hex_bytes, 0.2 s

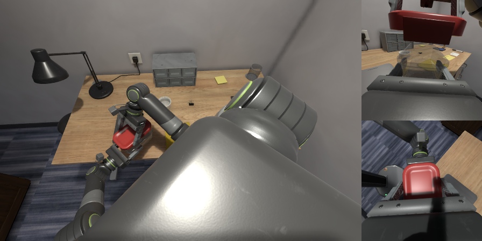R -230 590 296, -36 84 -41, -75 0 66, 97. L -225 681 301, 66 0 75, 75 0 -66, 77. Camera 1547, 0 85 53, 100 0 0

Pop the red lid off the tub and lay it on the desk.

78B7DD7B07BF7F987F355800800800800800800A2C
